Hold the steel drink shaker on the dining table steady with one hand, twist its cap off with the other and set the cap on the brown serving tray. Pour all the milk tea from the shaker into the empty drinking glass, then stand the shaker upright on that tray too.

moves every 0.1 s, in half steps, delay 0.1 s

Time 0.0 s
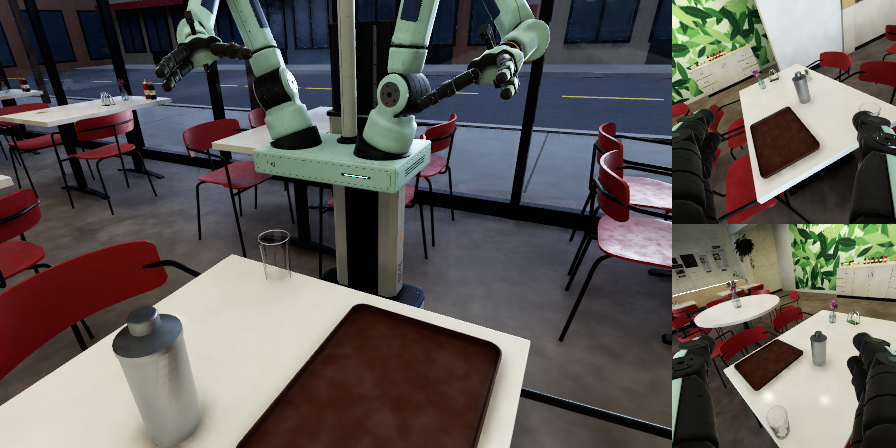C526 R428517483533519408407522471152t500408677i515590678m485590678e415451619 L561534459433530432437526573152t500592677i515409678m485409678e562446544

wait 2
Le508502512
Le513502520
Le513502520
Le510502518
Le513502520
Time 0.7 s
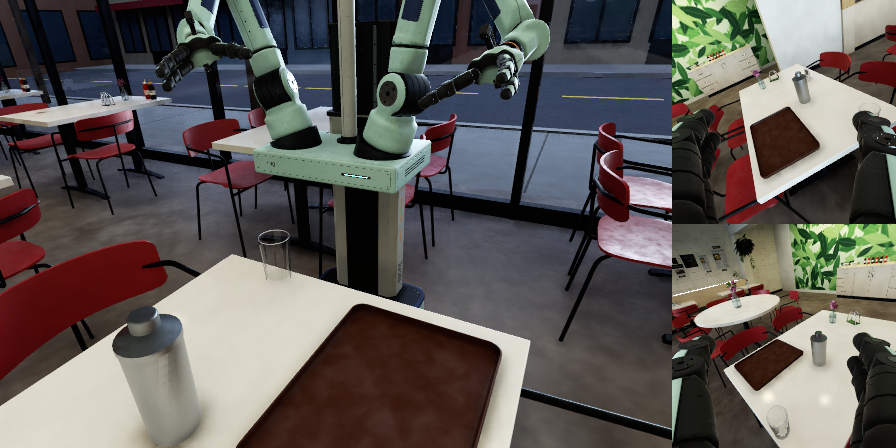C526 R428517483533519408407522471152t500408677i515590678m485590678e415451619 L561534459433530432437526573152t500592677i515409678m485409678e565447548

Le513504520
Le513504520
Le513504520
Le515504520
Le515506522
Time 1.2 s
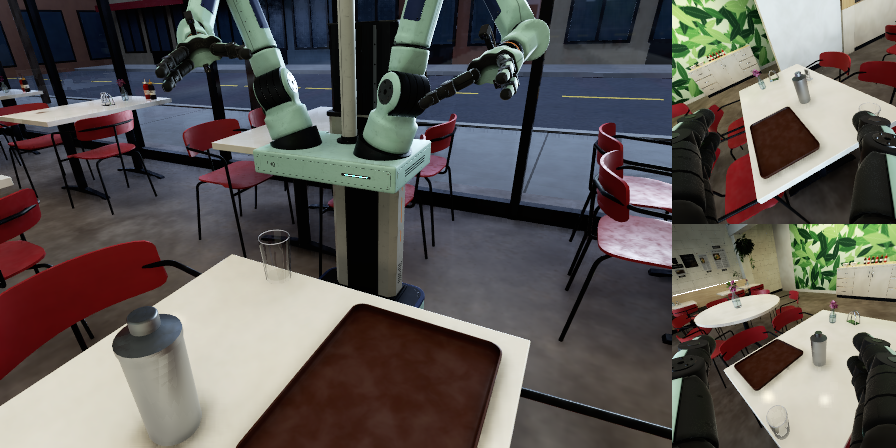C526 R427517483533519408407522471152t500408677i515590678m485590678e415451619 L561534459433530432437526573152t500592677i515409678m485409678e569448553

Le515506522
Le515506522
Le515506524
Le517508524
Le517508524
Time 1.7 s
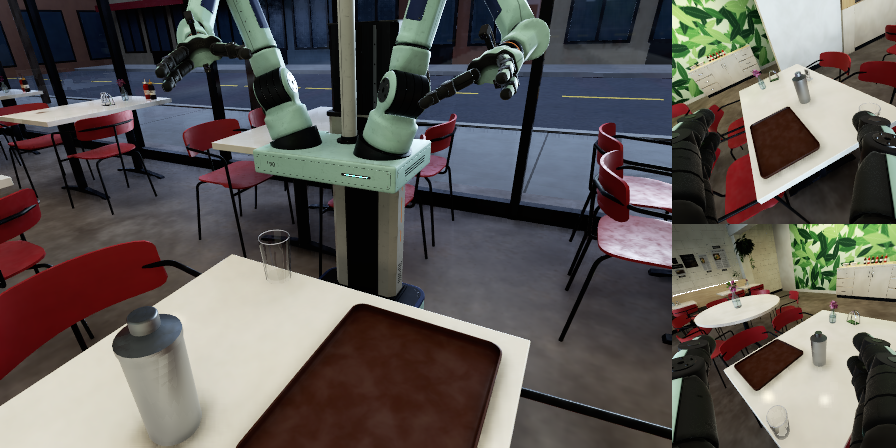C526 R427517483533519408407522471152t500408677i515590678m485590678e415451619 L561534459433530432437526573152t500592677i515409678m485409678e573449558

Le519510524
Le519510526
Le521512525
Le521512525
Le521514525
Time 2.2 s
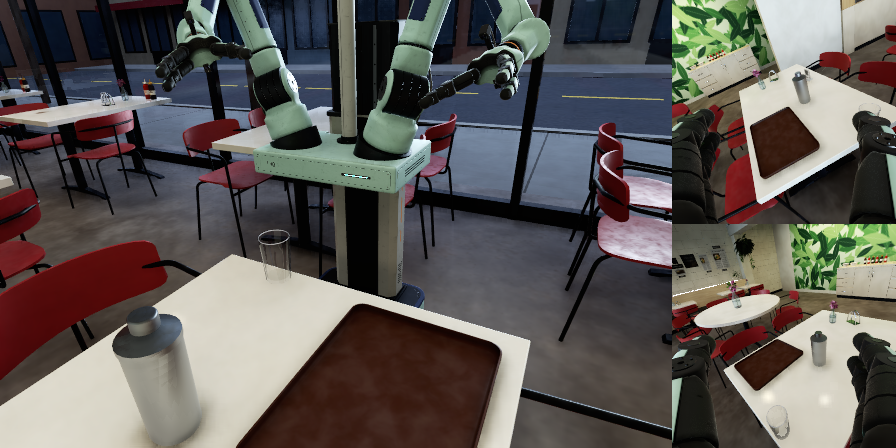C526 R427517483533519408407522471152t500408677i515590678m485590678e415451619 L561534459433530432437526573152t500592677i515409678m485409678e579452565

Le521514527
Le523516527
Le525516527
Le525518527
Le525520527
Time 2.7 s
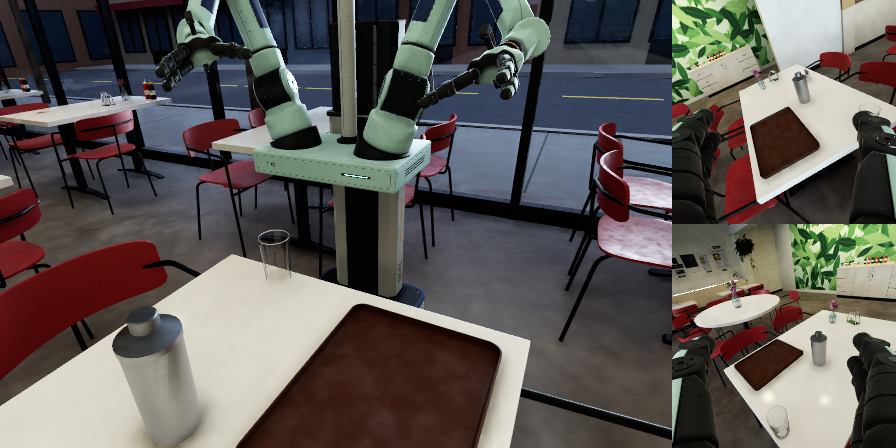C526 R428517483533519408407522471152t500408677i515590678m485590678e415451619 L561534459433530432437526573152t500592677i515409678m485409678e585457571

Le525520527
Le525522525
Le525522525
Le527524525
Le527526525
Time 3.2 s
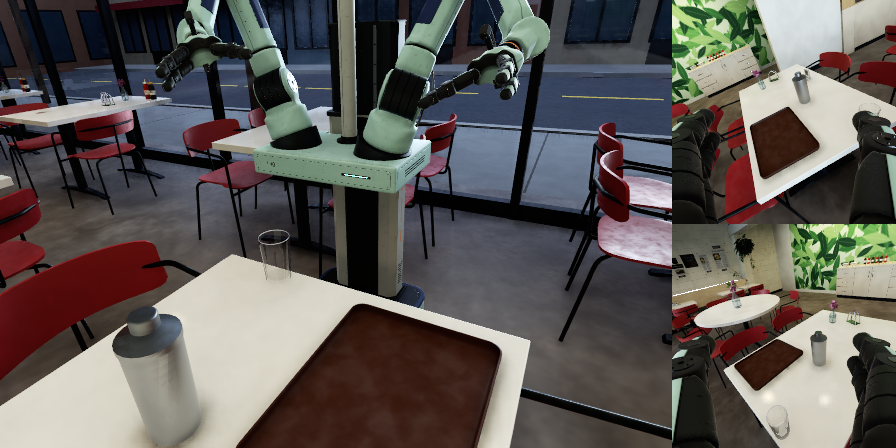C526 R427517483533519408407522471152t500408677i515590678m485590678e415451619 L561534459433530432437526573152t500592677i515409678m485409678e592463578

Le527526523
Le525526521
Le525526521
Le525528521
Le525528519
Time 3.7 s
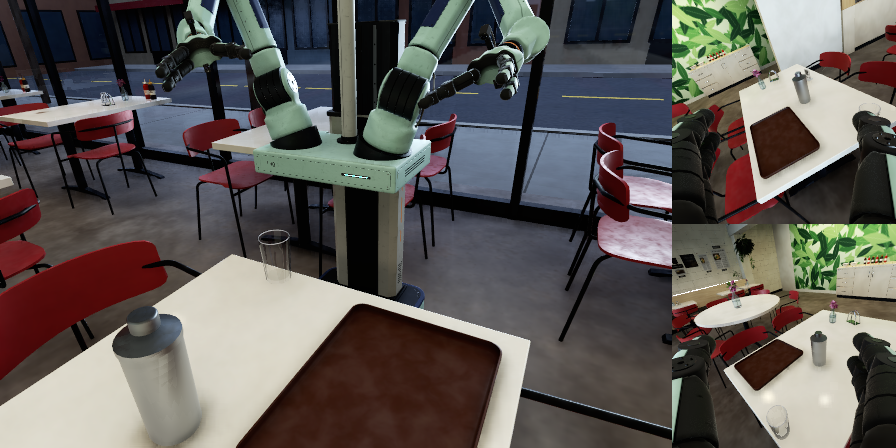C526 R427517483533519408407522471152t500408677i515590678m485590678e415451619 L561534459433530432437526573152t500592677i515409678m485409678e600470584

Le524528517
Le524528517
Le524530515
Le522530515
Le520528513
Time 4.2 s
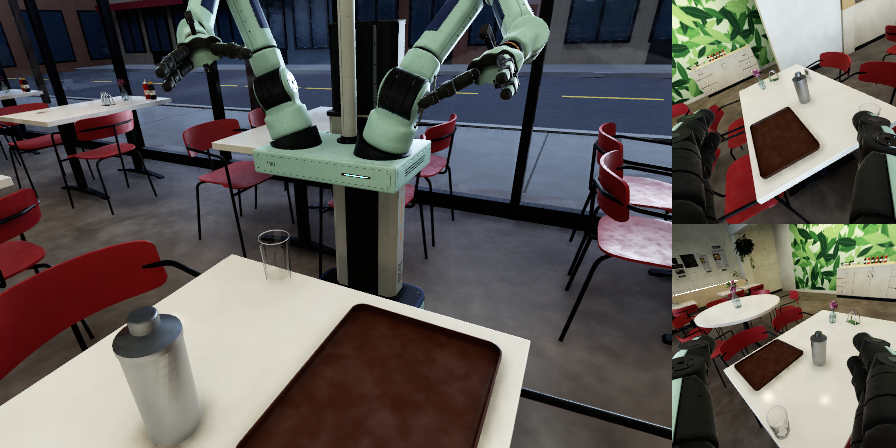C526 R428517483533519408407522471152t500408677i515590678m485590678e415451619 L561534459433530432437526573152t500592677i515409678m485409678e606478588

Le520528511
Le520528511
Le520528509
Le520528509
Le518528508
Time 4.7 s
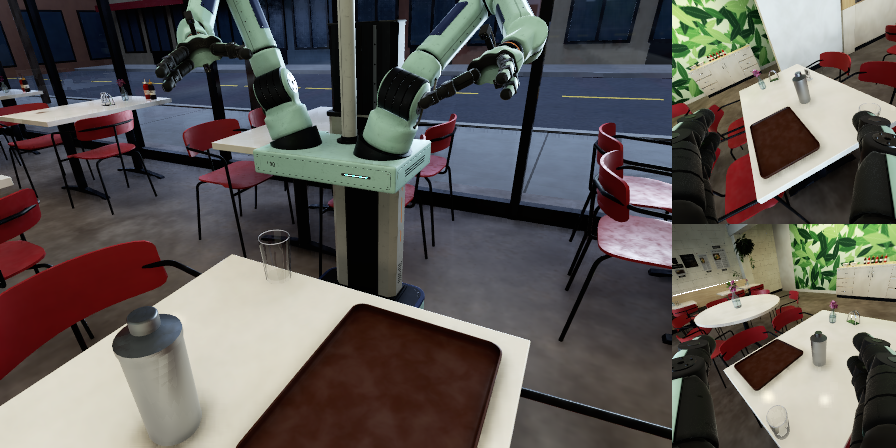C526 R428517483533519408407522471152t500408677i515590678m485590678e415451619 L561534459433530432437526573152t500592677i515409678m485409678e612486591

R500502498t500502500i500498500m500498500 L498500498t500497500i500503500m500503500e514520504
R498506488t500506500i500494500m500494500 L490500492504500496500t500494500i500506500m500506500e504498492
R497514474500502502500t500509500i500491500m500491500 L478502483508500492500t500491500i500509500m500509500e491470474
R499530456502506502500t500510500i500490500m500490500 L461502465514498488500t500490500i500510500m500510500e477436447
R500546442502508504500t500510500i500490500m500490500 L445504451520498483500t500490500i500510500m500510500e466416423
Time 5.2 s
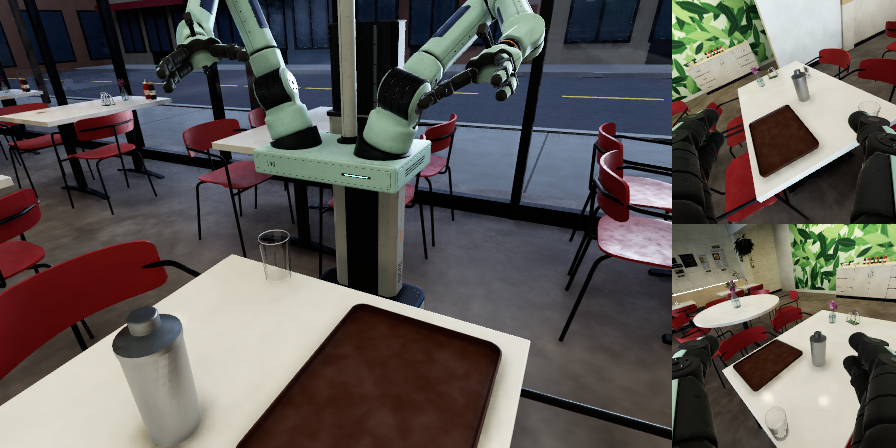C526 R427520478532520407406521473140t500418677i515580679m485580679e413451611 L557534455435537434438525574140t500582677i515420678m485420678e612482586

R504560428502508504500t500508500i500490500m500490500 L426510444524498481500t500492500i500510500m500510500e459416407
R506570422502510506500t500506499i500490499m500490499 L411516446523498479500t500494500i500510500m500510500e453422401
R510574422502510506500t500506499i500491499m500491499 L403520453523498477500t500494500i500511500m500511500e443426400
R510574428504512506500t500506500i500496500m500496500 L407520461521498479500t500494500i500511500m500511500e433432402
R510568438504510504500t500503500 L417520466520498481500t500493500i500511500m500511500e432442412
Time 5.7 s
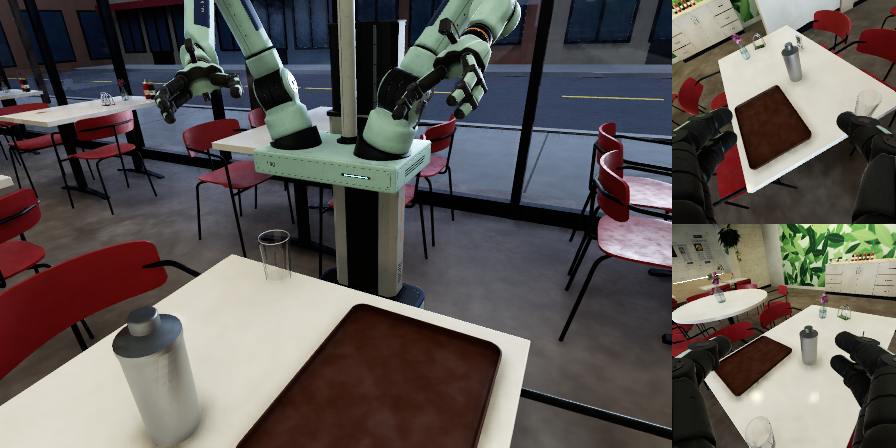C526 R429536460524523406404518480115t500428676i515566678m485566678e410454581 L537538443445561443441520578115t500572677i515434678m485434678e597460559

R508558444502510504500t500504502i500493501m500493501 L425518470518498484500t500493500i500511500m500511500e430452420
R507554448500508504500t500498500i500498500m500498500 L431516470518498484500t500492500i500511500m500511500e426460424
R505552446502508504500t500502500 L433516468518498484500t500492500i500511500m500511500e430470422
R505552446502508504500t500503500i500499500m500499500 L433516464518498486500t500491500i500512500m500512500
R508554442502508504500t500512500i500492500m500492500 L429516462520498483500t500491500i500505500m500505500
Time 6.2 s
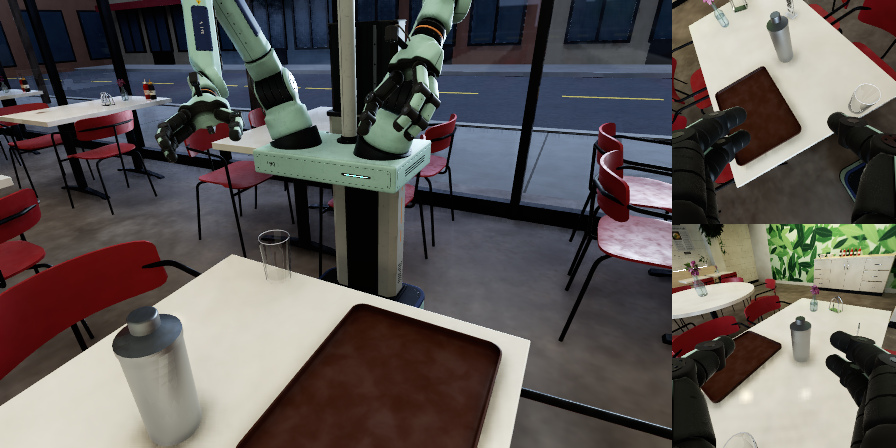C526 R430552445516526405402515487110t500431677i515564678m485564678e413460558 L517544435457578454443516581087t500560677i515451678m485451678e578450538

R508558438502510506500t500502500i500501500m500501500 L425516458522498481500t500491500i500505500m500505500
R506562432502510506500t500499499 L419516454522498481500t500491500
R506562432502510506500 L419516454522498481500t500490500
R506560434502510504500 L419516454521498479500t500497499i500505499m500505499
R506558436502510504500 L423518456519498479500i500501500m500501500
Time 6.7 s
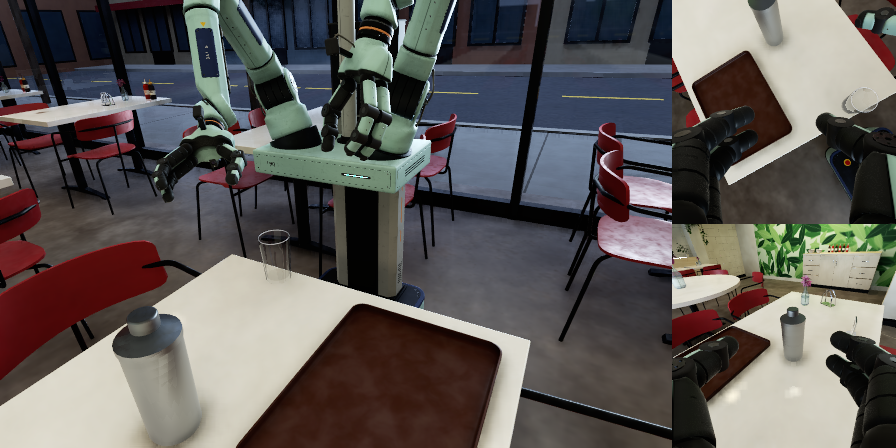C526 R432568427508529405401510495107t500435677i515564678m485564678e421472536 L497549424472592471444509582066t500546677i515457678m485457678e564454507

R504558438502508504500 L425518458520498481500t500498500
R506556440502508504500 L427516460520498481500t500497500
R506554440502510504500e533554447 L429514460520498483500
R506554440502510504500 L431516460518498484500
R505548448502508504500 L443514468514498486500
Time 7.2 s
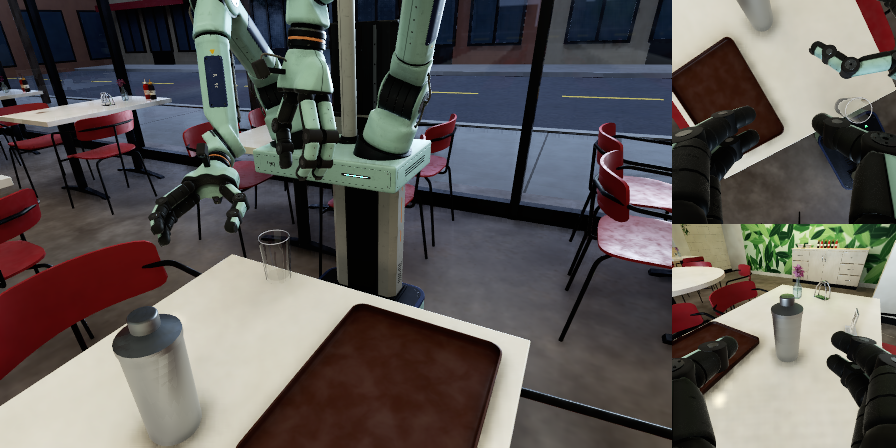C526 R433585409499531405400507504107t500434676i515564678m485564678e429487520 L476554412491599490443503582063t500544677i515458678m485458678e542466483

R503540460502506504500e555538464 L461510481508500490500
R503532468502504502500e597532469 L476504489506500494500
R505526470502504502500e633536472 L482502488506500496500
R505526468502506502500e651550478 L482506486506500496500
R503524470e652566484 L482506488504500496500
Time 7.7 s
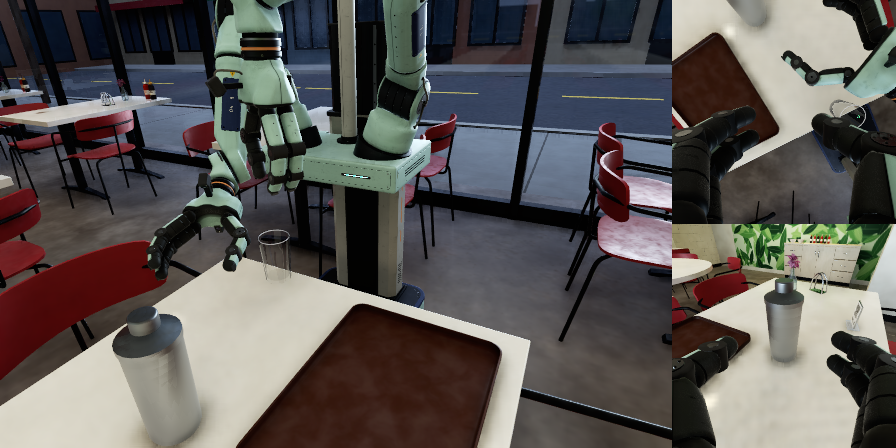C526 R433594400495533406400505507107t500434676i515564678m485564678e455498512 L469555409497600497443501582063t500544677i515458678m485458678e529475475

R503522472500506504500e642580490 L488502494
R503518472e628590497 L492500496500500498500
R503520474500506502500e616602503 L494502498502500498500
R501522474500506502500e600610507 L492502496
R501522474500506504500e584616510 L492500496502500498500
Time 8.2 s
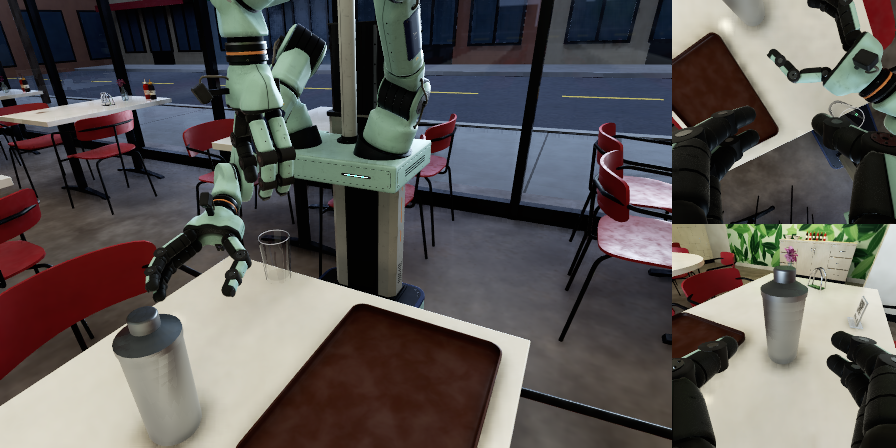C526 R434601393491534406401503510107t500434676i515564678m485564678e485522510 L466556407499600500443500582063t500544677i515458678m485458678e525478473

R503520472e568620512
R505524470500506502500e550618513
R505526470500506502500e530610511
R503522476e518590512
R500516482498504502500e506564506
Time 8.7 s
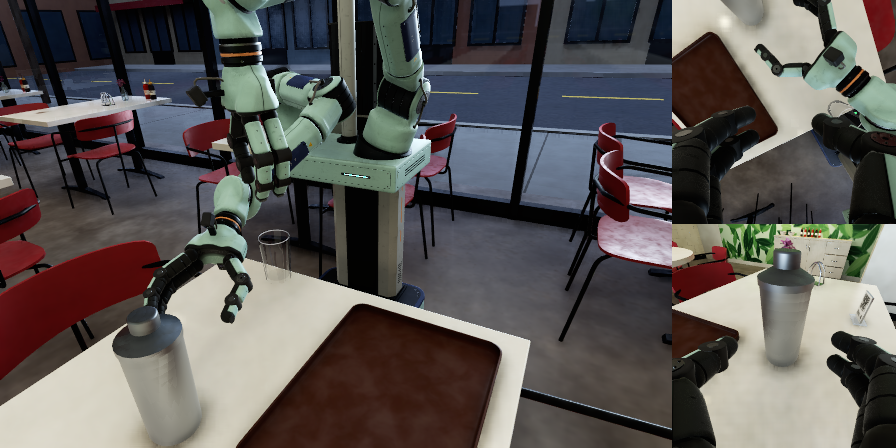C526 R435608385487535407401501514107t500434676i515564678m485564678e496550513 L465556407500600500443500582063t500544677i515458678m485458678e524479473

R500506490e506534508
hold
hold
hold
R498506486t500503500i500499500m500499500e490512496
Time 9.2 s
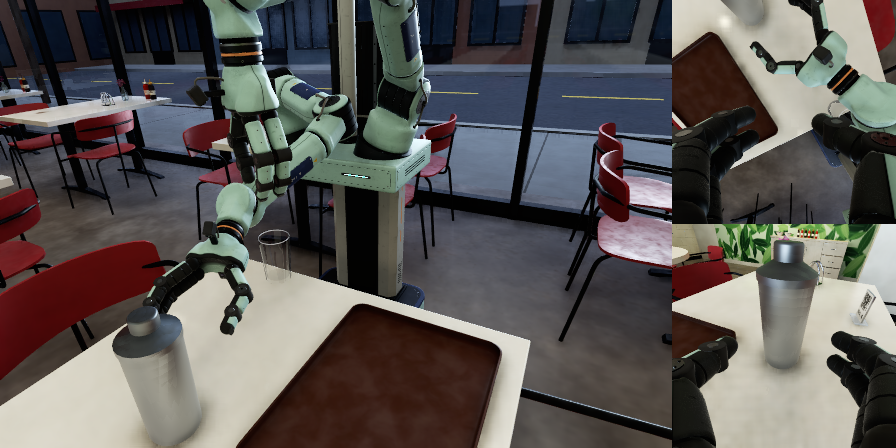C526 R435609383486534407401500515107t500434676i515564678m485564678e496554513 L465556407500600500443500582063t500544677i515458678m485458678e524478473

R495512468t500507500i500496500m500496500e476526491 L500500500
R491522448t500506500e453540479
R490528432t500503500i500496500m500496500e435548476
R490528430i500496500m500496500e423544472
R492524438t500501500i500496500m500496500e423532476
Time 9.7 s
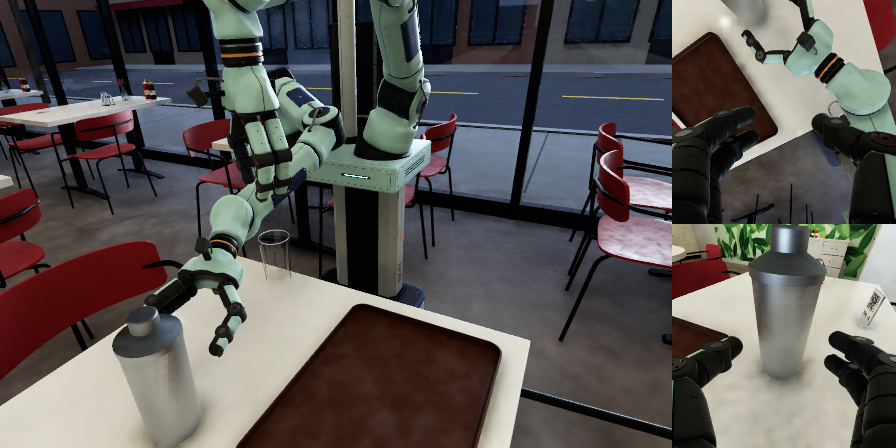C526 R433614371486534407401500515098t500440676i515560678m485560678e482563508 L465556407500600500443500582063t500544677i515458678m485458678e524478473

R492520444500500500500t500502500i500495500m500495500e419524478
R495516456t500503500i500495500m500495500e427516482
R495510470t500503500i500495500m500495500
R498502486t500503500i500495500m500495500
Rt500503500i500495500m500495500
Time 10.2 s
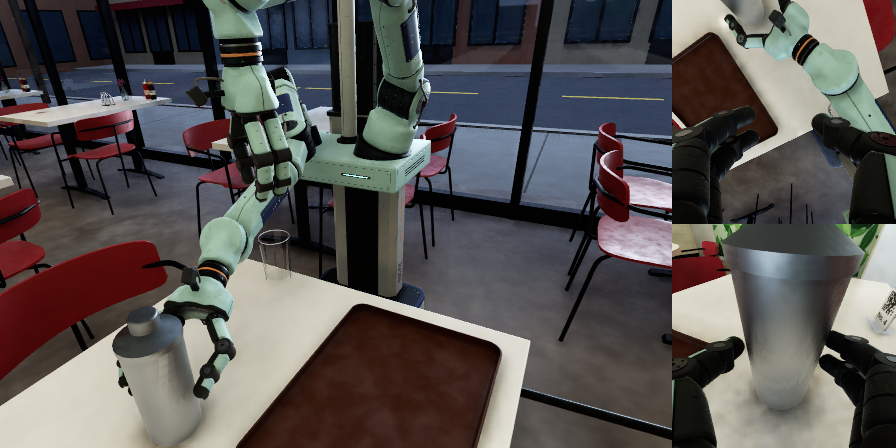C526 R431619359485534407401500516088t500443676i515553678m485553678e466567504 L465556407500600500443500582063t500544677i515458678m485458678e524478473

Rt500504500i500495500m500495500
R500500500t500505500i500495500m500495500
Rt500505500i500499500m500495500
Rt500505500m500495500
Rt500501500m500499500
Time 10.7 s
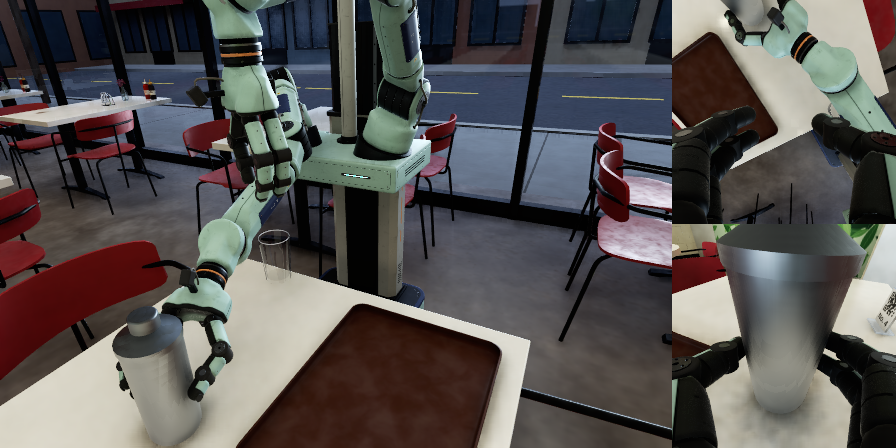C526 R431618359486534407401500515077t500449676i515550678m485547678e466567504 L465556407500600500443500582063t500544677i515458678m485458678e524478473

Rt500508499i500492499m500493499
Rt500518498i500485498m500486498
Rt500525496i500480497m500480497
hold
Rt500525495i500478497m500479496
R500498500
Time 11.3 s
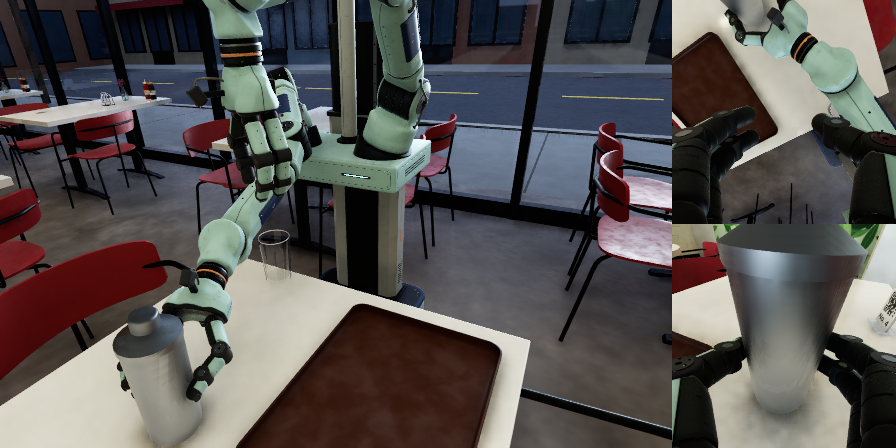C526 R431618359486534407401500515073t500452676i515548678m485546678e466567504 L465556407500600500443500582063t500544677i515458678m485458678e524478473

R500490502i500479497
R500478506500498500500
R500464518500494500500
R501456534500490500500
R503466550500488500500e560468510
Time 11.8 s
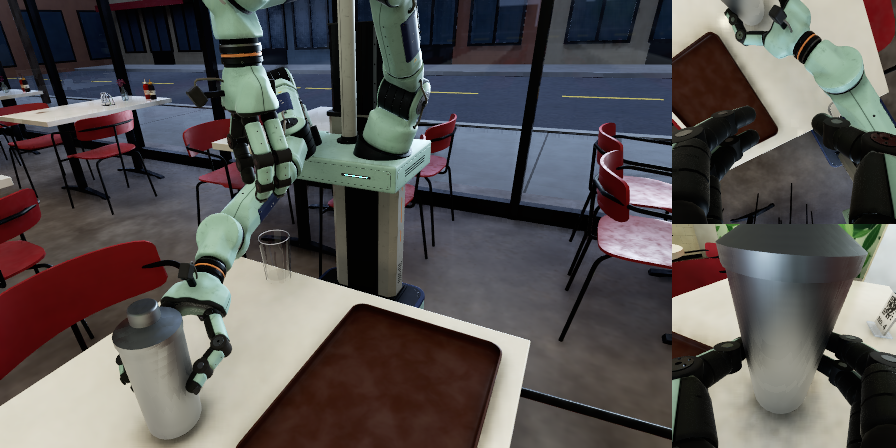C526 R431613363490534407401500511072t500452676i515547678m485546678e474563505 L465556407500600500443500582063t500544677i515458678m485458678e524478473

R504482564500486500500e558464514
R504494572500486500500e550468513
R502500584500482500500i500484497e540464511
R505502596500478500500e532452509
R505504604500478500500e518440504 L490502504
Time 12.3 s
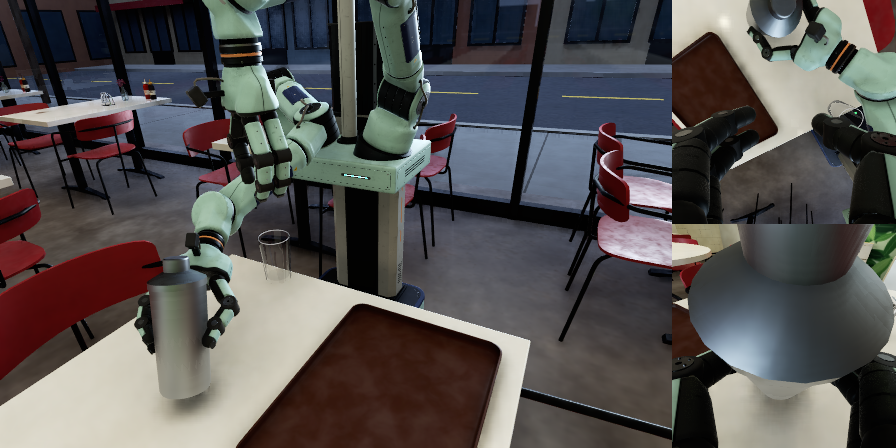C526 R433611381502534406400500498070t500452676i515543678m485546678e487553508 L465556407500600500443500582063t500544677i515458678m485458678e524479473

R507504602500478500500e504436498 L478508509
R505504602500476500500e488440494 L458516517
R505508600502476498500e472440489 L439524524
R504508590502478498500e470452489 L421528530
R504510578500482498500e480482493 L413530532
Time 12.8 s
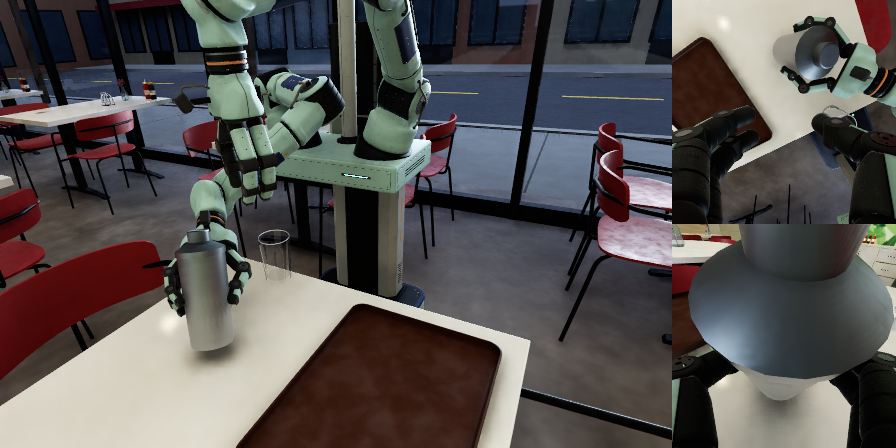C526 R435613408520534408402500479070t500452676i515543678m485546678e485538508 L455560411500600501443500582063t500544677i515458678m485458678e516482472

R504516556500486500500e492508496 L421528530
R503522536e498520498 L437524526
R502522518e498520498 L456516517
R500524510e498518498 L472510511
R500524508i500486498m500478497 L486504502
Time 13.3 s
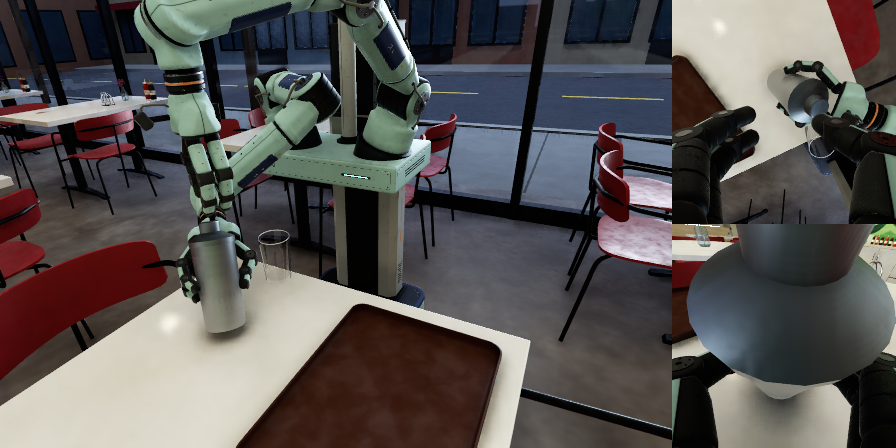C526 R436615419526533409404499472070t500453676i515543678m485547678e485541507 L438566417501600500443500582063t500544677i515458678m485458678e506487473

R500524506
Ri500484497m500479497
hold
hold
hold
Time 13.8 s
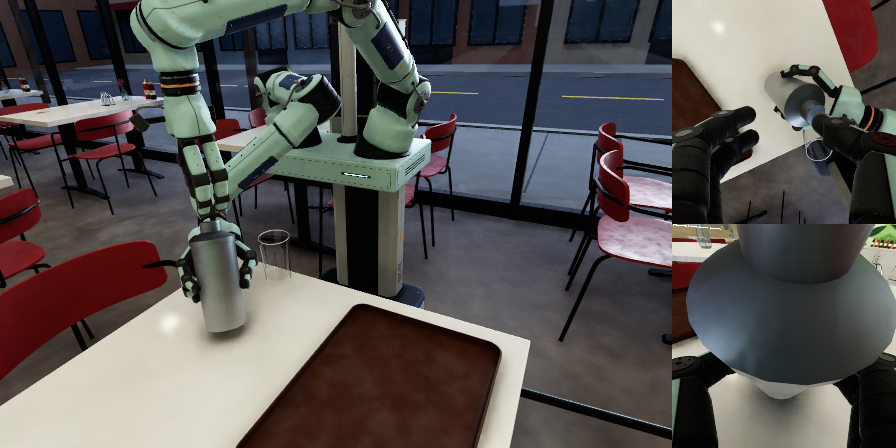C526 R436615419527532409404499471070t500453676i515543678m485547678e485541507 L437567418500600500443500582063t500544677i515458678m485458678e505487473

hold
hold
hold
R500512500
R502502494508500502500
